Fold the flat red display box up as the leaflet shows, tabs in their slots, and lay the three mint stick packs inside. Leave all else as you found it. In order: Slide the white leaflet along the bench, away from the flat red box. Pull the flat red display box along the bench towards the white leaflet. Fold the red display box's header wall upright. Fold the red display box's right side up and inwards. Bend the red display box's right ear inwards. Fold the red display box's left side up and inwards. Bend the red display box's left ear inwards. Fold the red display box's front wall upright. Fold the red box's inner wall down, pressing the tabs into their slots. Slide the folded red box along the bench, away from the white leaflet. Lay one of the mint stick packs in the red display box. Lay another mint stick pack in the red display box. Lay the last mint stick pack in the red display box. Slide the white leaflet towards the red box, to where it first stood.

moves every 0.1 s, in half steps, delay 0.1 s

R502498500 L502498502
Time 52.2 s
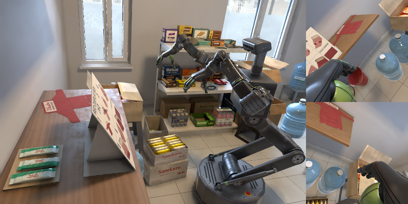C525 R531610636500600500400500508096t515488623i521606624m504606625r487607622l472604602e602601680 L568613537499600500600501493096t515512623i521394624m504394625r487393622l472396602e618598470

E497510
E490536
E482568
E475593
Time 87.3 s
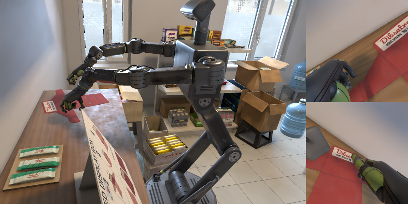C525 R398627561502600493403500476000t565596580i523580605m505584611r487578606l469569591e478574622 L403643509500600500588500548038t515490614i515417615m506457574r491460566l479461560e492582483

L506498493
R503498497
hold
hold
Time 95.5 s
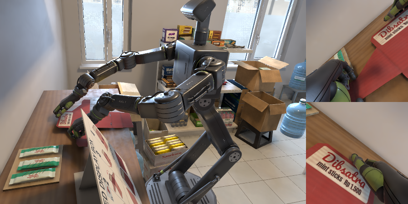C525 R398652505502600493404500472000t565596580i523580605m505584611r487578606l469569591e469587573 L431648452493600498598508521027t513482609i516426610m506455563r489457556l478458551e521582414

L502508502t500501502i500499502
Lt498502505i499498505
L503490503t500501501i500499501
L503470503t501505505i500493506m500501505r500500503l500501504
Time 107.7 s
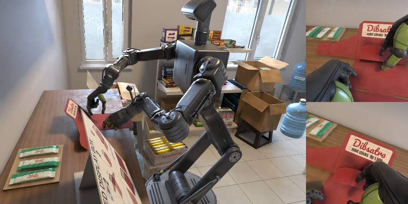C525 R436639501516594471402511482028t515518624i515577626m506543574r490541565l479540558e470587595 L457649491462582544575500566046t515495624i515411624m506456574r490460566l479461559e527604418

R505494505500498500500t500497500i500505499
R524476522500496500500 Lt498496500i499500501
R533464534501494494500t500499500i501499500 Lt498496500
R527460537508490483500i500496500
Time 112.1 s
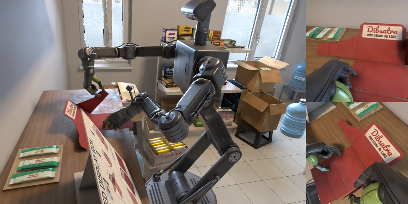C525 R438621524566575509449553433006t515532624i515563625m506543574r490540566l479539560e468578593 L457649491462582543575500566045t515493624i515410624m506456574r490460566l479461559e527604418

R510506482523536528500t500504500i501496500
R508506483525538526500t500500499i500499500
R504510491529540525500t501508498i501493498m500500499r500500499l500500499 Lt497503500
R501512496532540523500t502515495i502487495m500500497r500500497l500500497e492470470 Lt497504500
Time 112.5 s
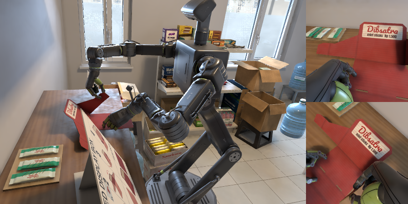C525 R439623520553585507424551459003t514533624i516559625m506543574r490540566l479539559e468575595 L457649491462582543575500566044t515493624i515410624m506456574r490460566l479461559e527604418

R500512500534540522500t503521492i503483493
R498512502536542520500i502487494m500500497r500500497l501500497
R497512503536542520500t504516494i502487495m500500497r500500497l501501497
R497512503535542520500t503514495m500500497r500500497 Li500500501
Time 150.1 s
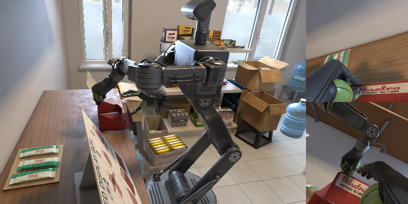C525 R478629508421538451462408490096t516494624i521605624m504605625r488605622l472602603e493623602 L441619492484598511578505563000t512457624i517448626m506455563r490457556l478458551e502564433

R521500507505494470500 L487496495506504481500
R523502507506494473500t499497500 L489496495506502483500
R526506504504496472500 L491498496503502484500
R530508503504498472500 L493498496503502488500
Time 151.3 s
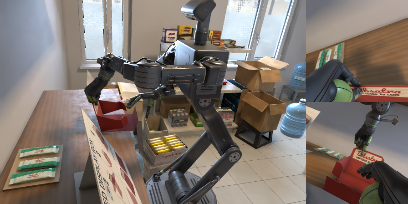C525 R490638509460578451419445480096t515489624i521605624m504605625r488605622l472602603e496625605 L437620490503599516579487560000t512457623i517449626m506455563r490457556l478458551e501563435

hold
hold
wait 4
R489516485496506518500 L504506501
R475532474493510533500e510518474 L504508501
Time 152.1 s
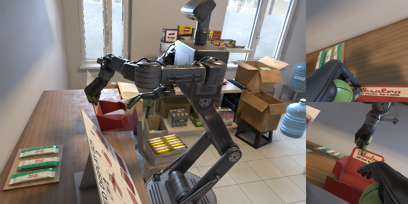C525 R490638509459577452419444481096t515489624i521605624m504605625r488605622l472602603e495625605 L437620490503599516579488560000t512457623i517449626m506455563r490457556l478458551e501563435

R469532473491508539500e506514473
R466518478492506535500e500506480
R466506486494504529500e495500487 L504508501t510468483i507533482
R467496493496502526500
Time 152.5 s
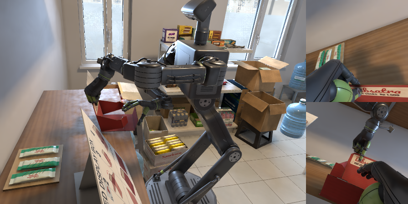C525 R482644503437560451436424489096t515489624i521605624m504605625r488605622l472602603e497628600 L437620490503599516579488560000t512457623i517449626m506455563r490457556l478458551e501563435

R474488496497500522500
R482482498496500518500
R492478500497500514500
R498476500498500510500
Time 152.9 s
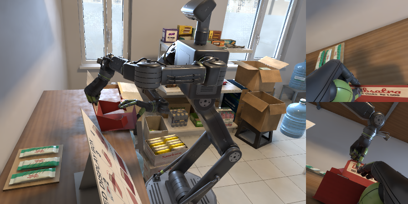C525 R476641502429549449448415491096t516488623i521605624m504605625r488605622l472602603e495627599 L437620490503599516579488560000t512458624i517449626m506455563r490457556l478458551e501563435

R502474500498500510500
R504474501498500510500
R502476502500500510500t499503501
R502478500500500510500e491492496
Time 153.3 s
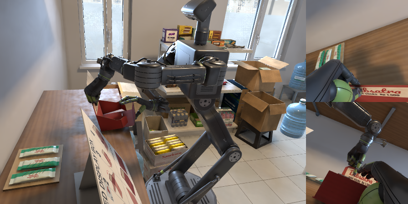C525 R477635502426543449454411492096t515488623i521605624m504605625r488605622l472602603e495626599 L437620490503599516579488560000t512458624i517449626m506455563r490457556l478458551e501563435

R502478500497500512500e489492493
R500478500497500512500
R500484500499504512500 L512506503499500504500
R500486498499508514500 L521504505497500512500
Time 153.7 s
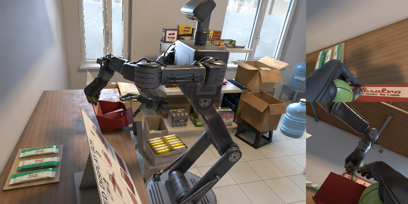C525 R476631502422536449462408493096t515488623i521605624m504605625r488605622l472602603e493625598 L437620490503599516579488560000t512457624i517449626m506455563r490457556l478458551e501563435

R498490498500510518500 L529502506497500516500
R498492498500512520500t500505501 L532502505498500520500
R497494497499514522500t500507502 L532502505497500522500
R497496495499514522500t500507502 L532504505495500521500e506498491
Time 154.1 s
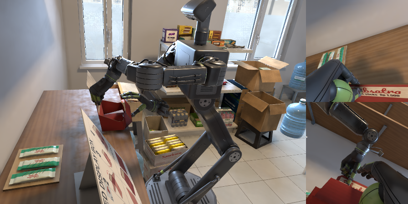C525 R476629502414525455474404496096t515487623i521605624m504605625r488605622l472602603e494627595 L441620491490598514580499560000t512458624i517449626m506455563r490457556l478458551e503564432

R495500495499514522500t500506502e513516476 L525504506496500518500
R497500497499514522500e524520483 L520506504497500514500
R498500500499510514500t501507502 L514506503t510467482i507532483
hold
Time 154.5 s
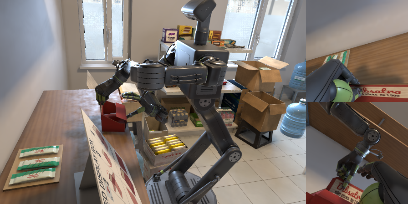C525 R475629502407511464489401498096t515489623i521605624m504605625r488605622l472602603e497630590 L445619491478597512579510560000t512458624i517449626m506455563r490457556l478458551e504563431

R500498500
hold
Rt500505501i500497501m500497500r500498500l500499501
R500502500500500498500
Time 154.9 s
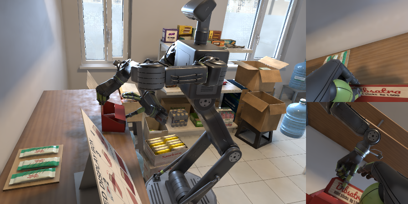C525 R475629502407511465489401498096t515491624i521604624m504605625r488605622l472602603e498631590 L445619492478597512579510560000t512457624i517449626m506455563r490457556l478458551e504563431

R498504500501502494500t500505501i500495501m500495500r500495500l500497501
R496506499502504490500t500505501i500496501m500499500
R496506499502504490500t500509501i500494501m500499500r500495500l500497502
R498508500502502490500t500511501i500494501m500498500
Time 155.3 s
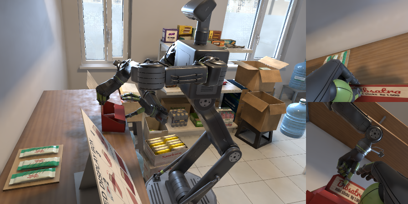C525 R474630502407516467484401497088t515497625i521599626m504601625r488600621l473599605e499631590 L445619492478597512579510560000t512457624i517449626m506455563r490457556l478458551e504563431

R498508500502502492500t500506501i500496501m500499501r500496500l500497502
R496506499502504492500t500507500i500496500m500497500r500496500l500497502
R496504499502504492500t500503500i500499500m500498500
R498506500502502492500t500505500i500498500m500498500
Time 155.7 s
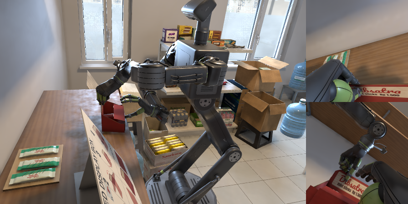C525 R473632502408523469477403496075t515505626i521592627m504599625r488595621l472595607e500632589 L445619492478597512579510560000t512457623i517449626m506455563r490457556l478458551e504563431

R500506500502500492500t500502500i500499500m500498500r500497500l500498501
R500506502501500494500t500504500i500497500m500498500
R498504502501500494500t500501500i500499500
R500506500501500494500t500504500i500497500m500498500r500498500l500498501
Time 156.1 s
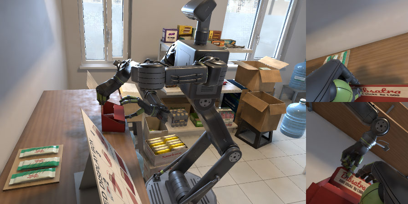C525 R473634502409528470472404495070t516508626i521590627m504596625r488592621l472593608e501633589 L445619492478597512579510560000t512457624i517449626m506455563r490457556l478458551e504563431

R500506500501500494500t500500499i500499499
R500506500501500494500t500503499i500497499m500497500r500498500
R500504500501500494500t500501499m500497500r500497500l500497501 Lt511467481i507531483
R500504500501500494500t500506500i500494500m500494500r500495500l500495501
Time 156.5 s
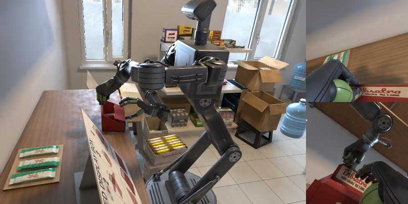C525 R473636502411533470467406494064t516511625i521588626m504594625r488590621l472592608e501633590 L445619492478597512579510560000t512457624i517449626m506455563r490457556l478458551e504563431

R498504502502500490500t500504500i500495500m500494500r500494500l500494501
R492504500504500474500t500507500i500494500m500494500r500494500l500495500
R486502499507500461500i500496500m500495500r500494500l500495500e493496505
R484502498508500453500t500508499i500494500m500494500r500495500l500496500e489494502
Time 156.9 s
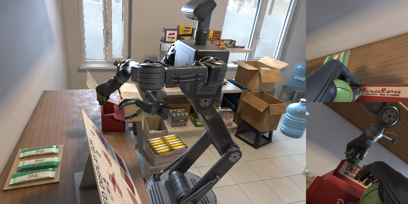C525 R472637501416547471454412492052t516517625i521581626m504587625r488583621l472584609e502633591 L445619492478597512579511560000t512457623i517449626m506455563r490457556l478458551e504563431

R484502497509500451500t500504499i500495499r500495500l500495500e490494498
R486504497509500451500t500504499i500495499m500495499r500495500l500495500e491494494
R486506497508500453500t500504500i500496500m500496500r500495500l500495500e490494492
R488510499508500453500m500497500r500496500l500496500e490494490
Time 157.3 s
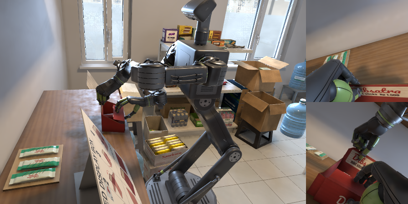C525 R470639501439575475425435487040t516522624i521575625m504580625r488576621l472578609e499632590 L445619492478597512579511560000t512457623i517449626m506455563r490457556l478458551e504563431

R490516500509500451500t500503500i500498500m500497500r500497500e488494487
R490520498509500451500t500504500i500497500m500497500r500496500l500497500e489494483
R492520498510500453500i500497500m500497500r500499500l500497500e492494482
R496522499509500459500t500504500i500497500m500497500r500499500l500497500e495496485
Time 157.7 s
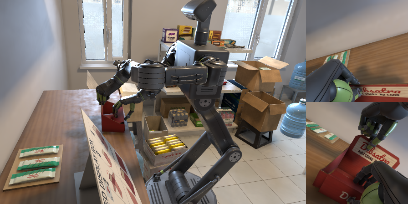C525 R468643501470593480407467484034t516524624i521571625m504576625r488572621l472574609e497631587 L445619492478597512579511560000t512457623i517449626m506455563r490457556l478458551e504563431

R500524500506500464500t500505499i500497500m500497500l500497500e496498489
R502522500505500468500t500505499m500497500l500497500
R502518500506500473500t500506499i500497500m500497500
R500510502504500482500t500506499i500496499r500499500l500498500
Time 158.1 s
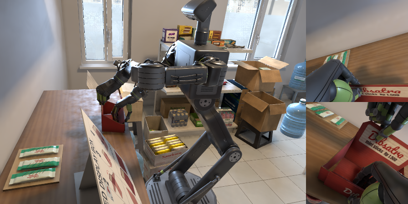C525 R469648501496599485402493483028t516528624i521569625m504573625r488572621l472570610e496630584 L445619492478597512579511560000t512457623i517449626m506455563r490457556l478458551e504563431

R500504500t500506499i500495499m500498500l500498500
Rt500507499i500494499m500497500
R502500500r500499500l500498500
hold
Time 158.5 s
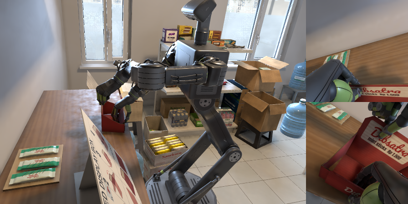C525 R469649501501599486402499483023t516530624i521567625m504570625r488571621l472568610e496630583 L445619492478597512579511560000t512457623i517449626m506455563r490457556l478458551e504563431

Ri500495499l501498500
Rt500512496i500492498m500497499r500498500 L502506500500500502500t512466481i507530484
R502502500t501514496i500491498 L504506501
R504502501502500500500t501515496i499490498m500496499l500499500
Rt501516495i499489497r500498500
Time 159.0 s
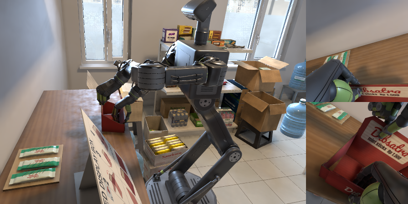C525 R469649501501599486402499483021t516531623i521566625m504568625r488569621l473566610e496630583 L445619492477597512579512560000t512457623i517449626m506455563r490457556l478458551e504563431

Rt501516495i499488497m500495499
R503500503t501518494i500487496r500497499l500499500
R503500503502500498500t501519494i500486496m500494498
R504502501t502520493
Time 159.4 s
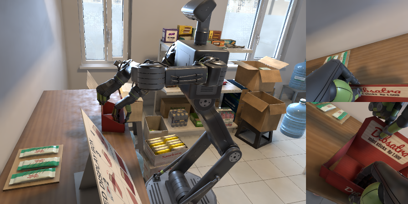C525 R470649501501599487402499483021t516532623i521566625m504568625r488568622l473565610e496630583 L445619492477597512579511560000t512457623i517449626m506455563r490457556l478458551e504563431

R506502501t502521493i499485496
hold
R508502502500500510500t502522492i499483495m500493498
R512502503497500522500t502523491i499482494
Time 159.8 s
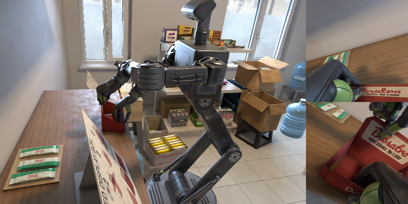C525 R470649501501599487402499483020t516532624i521567626m504568625r488568621l473564610e496630583 L445619492477597512579511560000t512457623i517449626m506455563r490457556l478458551e504563431

R512502503496500528500
R512502503494500529500t502525490i499480493m500490497r500497499l500497499
R512500503494500529500
R512500503495500530500t502525489i499478492m501490496r500496499
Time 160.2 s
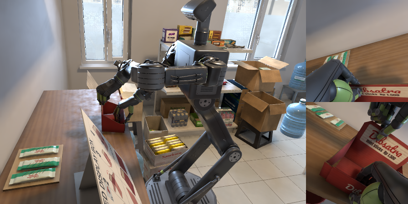C525 R471649501483597485403481483018t516534623i521567626m504568625r488568621l472565610e498631586 L445619492477597512579511560000t512457623i517449626m506455563r490457556l478458551e504563431

R512500503495500530500
R510500502494500529500e508502512
R508500502494502529500e506502511
R507498504494502529500
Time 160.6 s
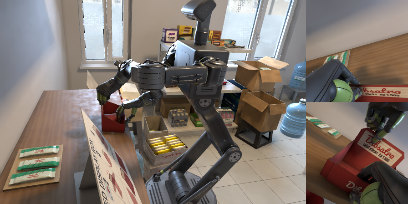C525 R472649501464591481409461483014t517537622i521566626m505566625r488566621l472565609e500633588 L446619492477597512579511560000t512457623i517449626m506455563r490457556l478458551e504563431

R505496503496502520500t501522491i499479492r500497499l501495499
hold
hold
hold
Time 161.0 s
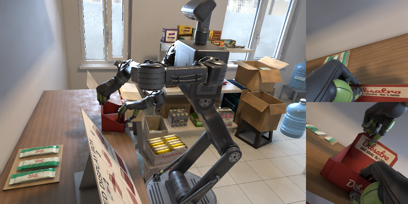C525 R472649501453586479415449485009t517539621i522562625m505563624r488564620l472565609e501633590 L445619492477597512579511560000t512457623i517449626m506455563r490457556l478458551e504563431

Rt500520492i498483493m500496499r500499500l502495499
hold
hold
hold
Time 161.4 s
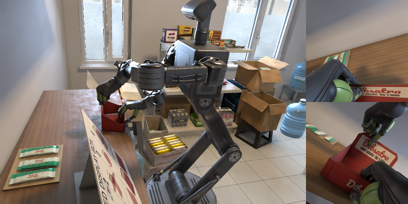C525 R472649501453586479415450485008t516539622i520562625m505562624r488563620l472565609e501633590 L445619492477597512579511560000t512457623i517449626m506455563r490457556l478458551e504563431

R500496502502502490500
R498496502505502477500
R496494499506500473500 Lt512465480i506529485
R496494499506500471500t502522491i500481493m500494498r500499500l502497499
